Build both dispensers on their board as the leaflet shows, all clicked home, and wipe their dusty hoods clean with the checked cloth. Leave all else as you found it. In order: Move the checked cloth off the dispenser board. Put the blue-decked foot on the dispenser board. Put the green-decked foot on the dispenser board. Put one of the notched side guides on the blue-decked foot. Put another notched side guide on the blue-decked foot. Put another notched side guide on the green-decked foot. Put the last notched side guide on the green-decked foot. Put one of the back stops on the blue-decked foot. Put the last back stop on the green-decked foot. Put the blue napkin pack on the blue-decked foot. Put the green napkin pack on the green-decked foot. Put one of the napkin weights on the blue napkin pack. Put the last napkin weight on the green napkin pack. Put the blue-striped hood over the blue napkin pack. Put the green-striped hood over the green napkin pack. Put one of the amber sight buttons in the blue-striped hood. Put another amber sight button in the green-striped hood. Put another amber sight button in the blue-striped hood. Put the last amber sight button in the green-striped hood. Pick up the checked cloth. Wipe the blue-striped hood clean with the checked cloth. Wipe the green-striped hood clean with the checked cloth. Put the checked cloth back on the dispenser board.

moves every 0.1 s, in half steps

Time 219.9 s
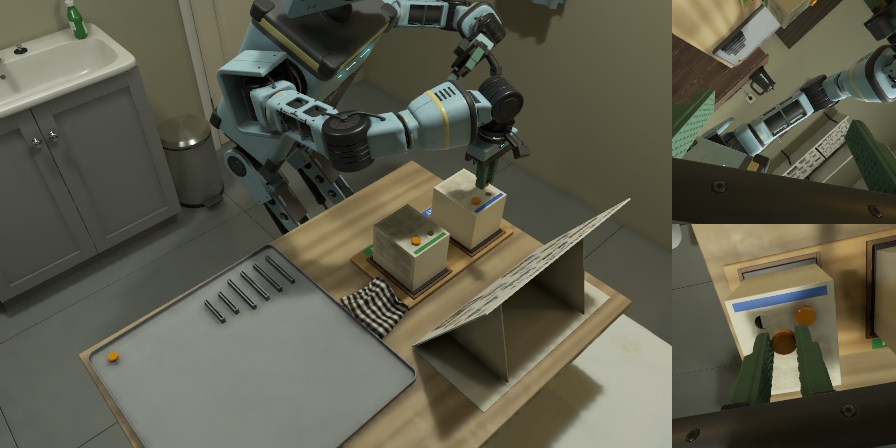C544 R581713503499600501425500434020e505668484 L572693579446520418538419455110e592704698

R536528523
R513520509
hold
R500500500500500500500
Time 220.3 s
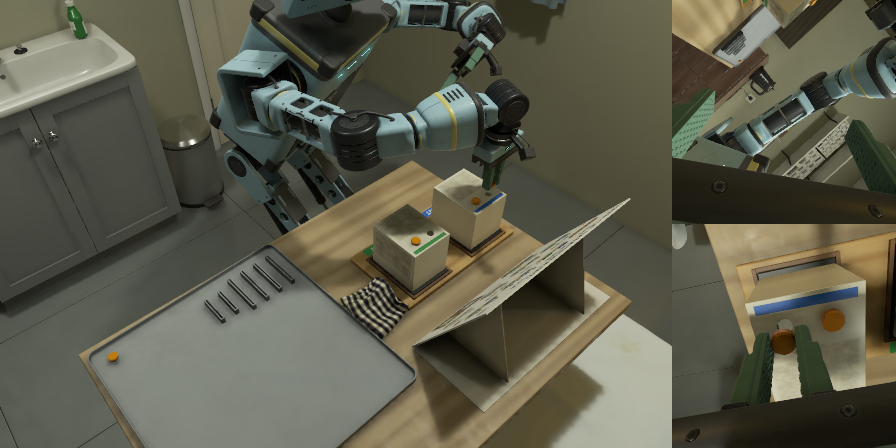C544 R584717505500600501425500434020e509670487 L572693579446520418538419455110e592704698

hold
R500502500
R500512500
R498520501
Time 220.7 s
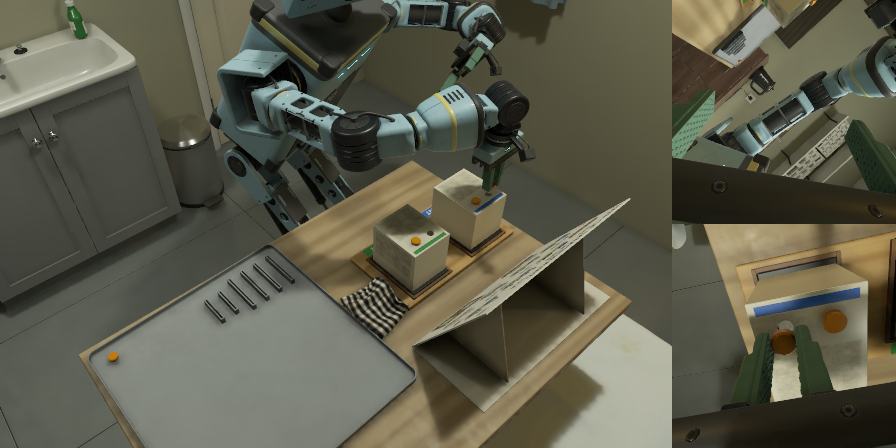C544 R584718505500600501425500434020e509671487 L572693579446520418538419455110e592704698

R498524501
R500520500501500502500
R500516500
R500512500
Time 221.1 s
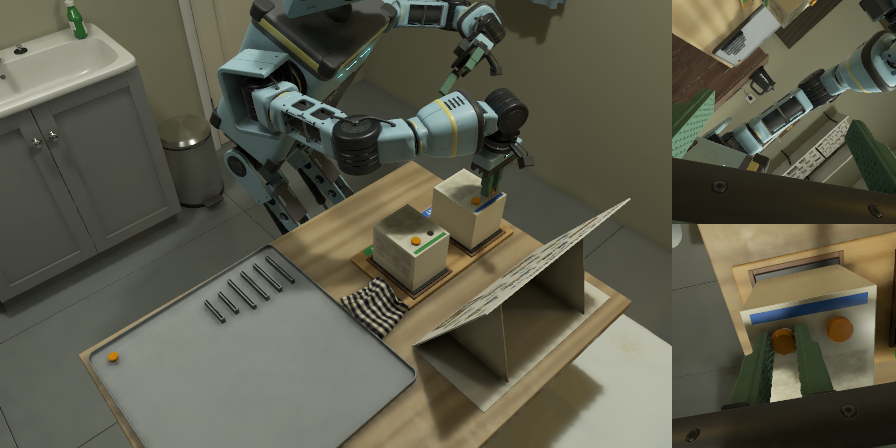C544 R584722505499600501425500434020e510673487 L572693579446520418538419455110e592704698

hold
R498502501
R499500498
hold
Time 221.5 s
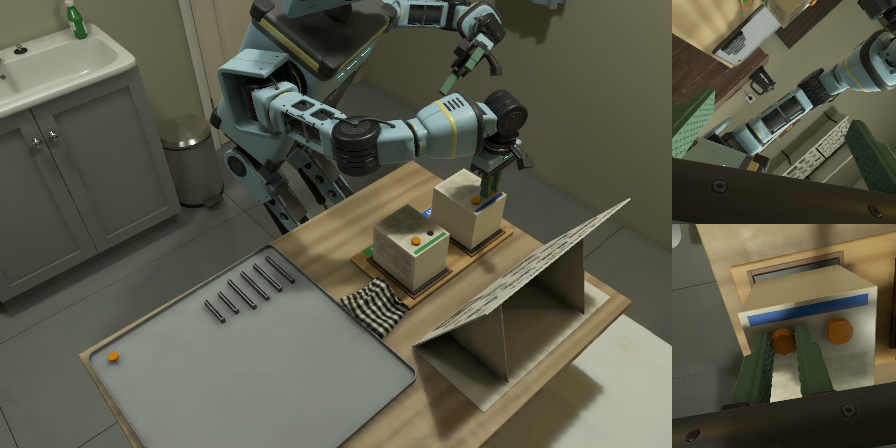C544 R584723504499600501425500434020e509673487 L572693579446520418538419455110e592704698

R502500499
R502500501
R502504501
R500506500
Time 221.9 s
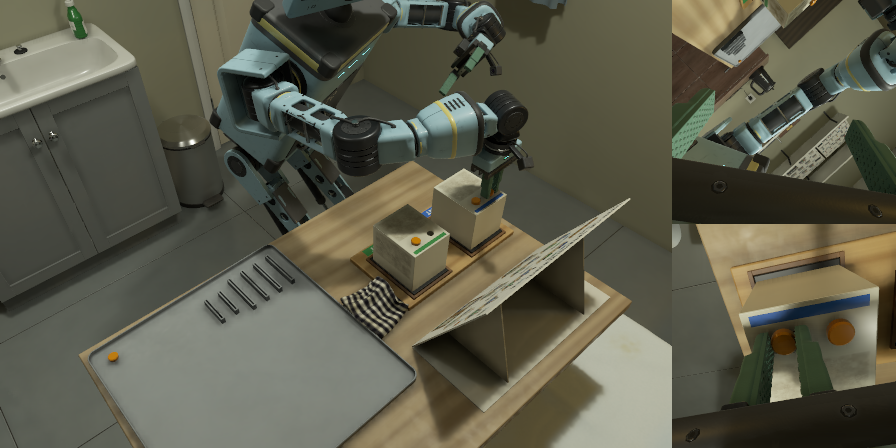C544 R584723505499600501425500434020e510673487 L572693579446520418538419455110e592704698

R500506500
R500508500
R500508500
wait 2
R500500500
R500492500
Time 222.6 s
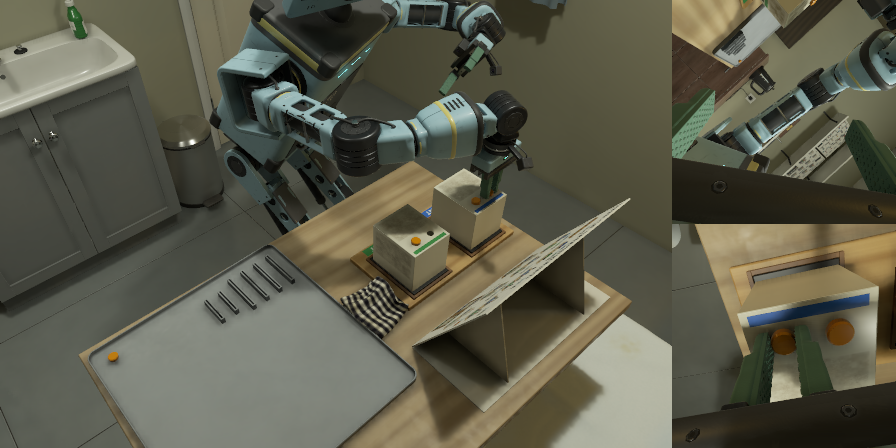C544 R584723505499600501425499434020e509673487 L572693579446520418538419455110e592704698

R500490500
hold
hold
hold
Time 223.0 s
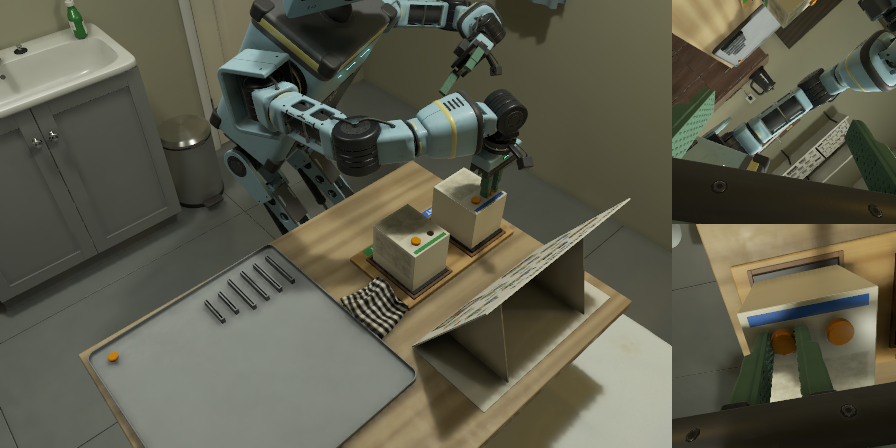C544 R584722505499600501425500434020e509673487 L572693579446520418538419455110e592704698

R502502499
R502506499500500500515
R500504500500500500512
hold
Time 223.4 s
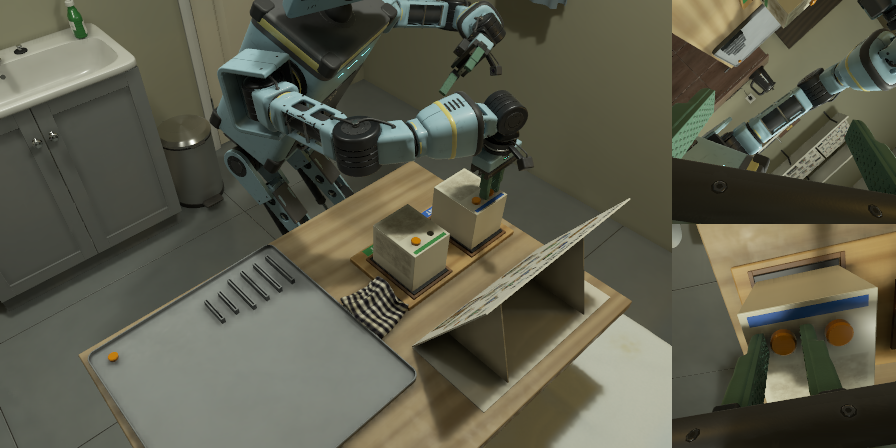C544 R584723505499600501425500434034e509673487 L572693579446520418538419455110e592704698

hold
R500502500
hold
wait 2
R496480499
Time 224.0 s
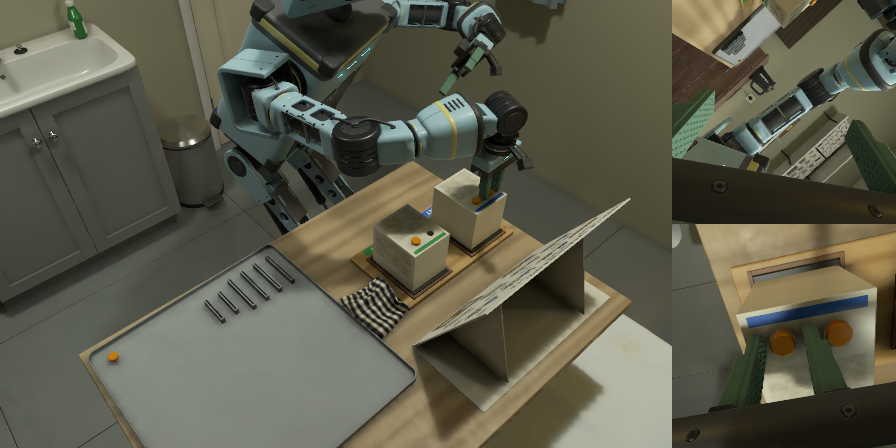C544 R584723505499600501425500434032e509674487 L572693579446520418538419455110e592704698

R491458496
R472448489
R446454480500500500503
R415470464e420480452
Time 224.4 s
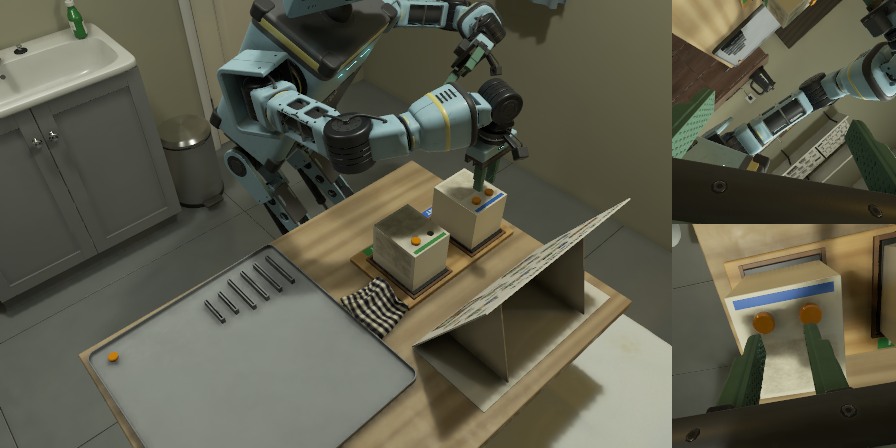C544 R578714502499600501425500434035e504669484 L572693579446520418538419455110e592704698

R387488455e392490441
R373498449e378504443
R369500448
R369500448
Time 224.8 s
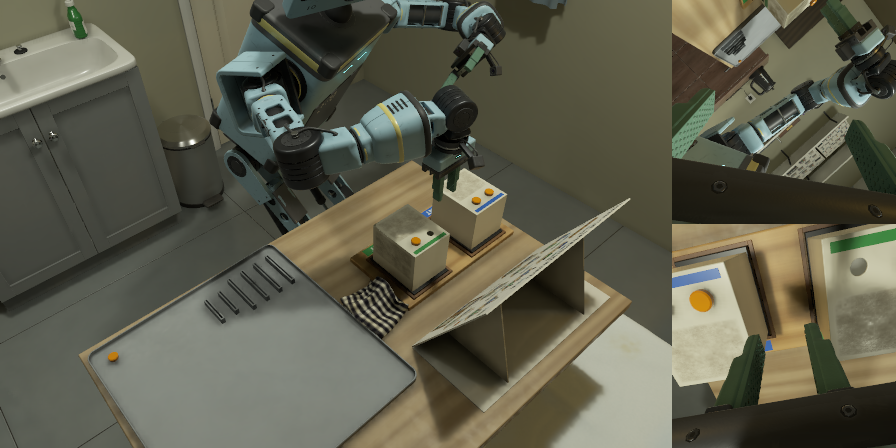C544 R552712492499600501425500434035e479669472 L572693579446520418538419455110e592704698

R366500446
R366504446
R366506446
R368508446
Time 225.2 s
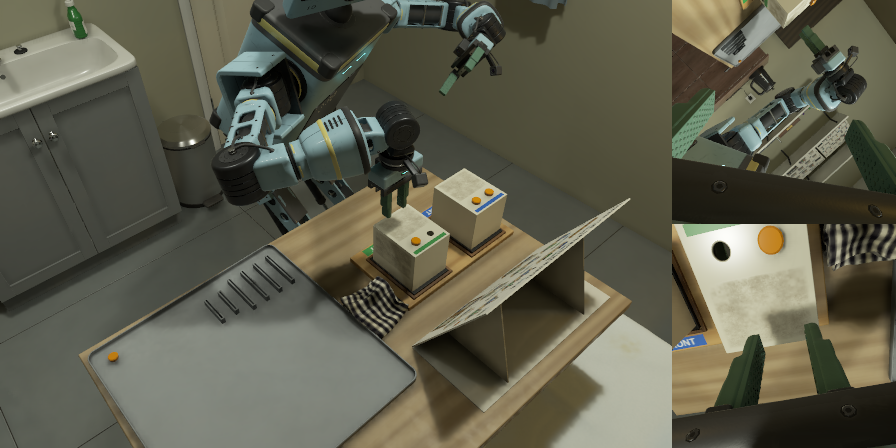C544 R524713480499600500425500434035e450674468 L572693579446520418538419455110e592704698

R368510446
R366516446
R367520448
R369524448
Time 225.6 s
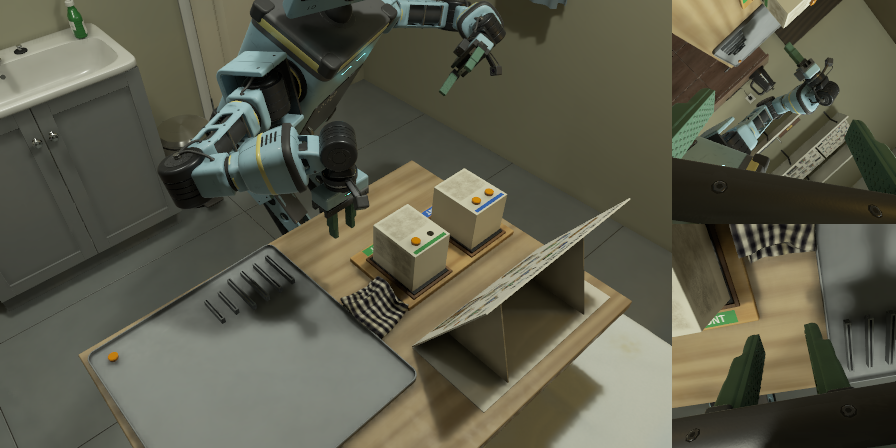C544 R496716469499600501425500434035e422680475 L572693579446520418538419455110e592704698

R369526448e393530562 Le500498500
R369526448
R371526449500500500500
R369528448e424502569 Le500500500
